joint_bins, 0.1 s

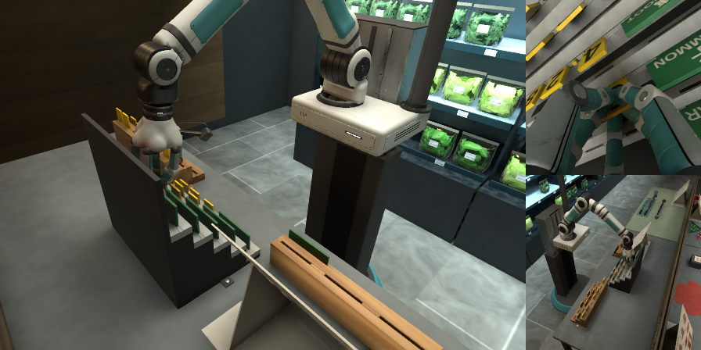R joints 3 31 94 -1 48 -2, 663 -38 200, 13 -3 -99, 99 0 13, 14, tips 0 -11 145, 10 -3 147, 9 15 147, -9 15 147, -9 -2 149. Torso joints 748. Base. Camera 925 573 627, -58 -61 -55, -74 68 3

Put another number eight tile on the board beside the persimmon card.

128 128 128 128 128 128 18 128 124 129 132 126 129 130 130 129 126 131 129 123 126 129 128 128 128 128
